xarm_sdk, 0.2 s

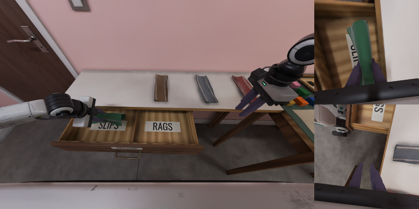R 402 -365 902, 0 0 -100, 100 -2 0, 24. L 451 307 772, 39 -1 -92, 92 -2 39, 29. Base. Head 0 52. Camera 145 0 1275, 61 0 -79, 0 -100 0
right.set_servo_cartesian([402.2, -364.5, 901.6, 180.0, 0.0, 88.7])
right.set_gripper_position(161)
left.set_servo_cartesian([450.6, 306.6, 772.4, 157.2, 0.1, 88.5])
left.set_gripper_position(196)
base.move(0.0, 0.0, 0.0)
head.move(0.0, 52.1)

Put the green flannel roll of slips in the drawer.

left.set_servo_cartesian([459.9, 306.6, 755.0, 153.2, 0.0, 88.5])
left.set_gripper_position(127)
